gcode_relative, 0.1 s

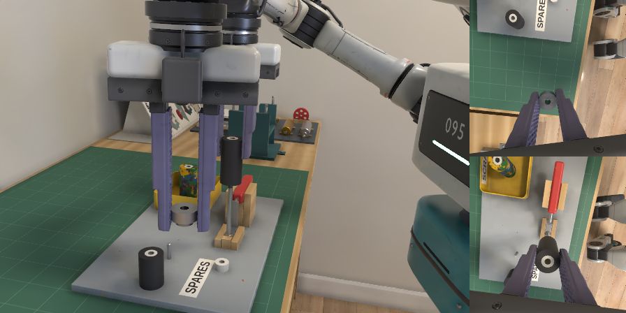R 437 -120 184, 0 0 -100, -97 23 0, 35. L 487 155 198, 0 0 -100, -100 -2 0, 26. Camera 450 551 393, -3 -95 -31, -100 1 4

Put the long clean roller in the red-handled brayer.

T1 G91 G1 X0.1 Y0.0 Z-8.4 A0.0 B0.0 C0.0 S25.0
T2 G91 G1 X0.0 Y0.0 Z0.0 A0.0 B0.0 C0.0 S16.2
